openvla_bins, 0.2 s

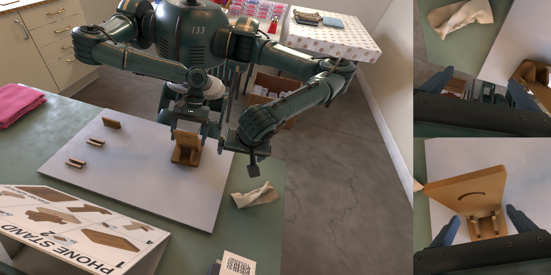R -63 6 686, -16 91 38, -98 -19 6, 94. L 101 51 609, -2 39 92, -98 -19 6, 110. Base. Camera 1418, 9 -68 -73

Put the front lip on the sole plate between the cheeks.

131 109 118 128 128 128 217 128 128 128 128 128 128 255 128 128 128
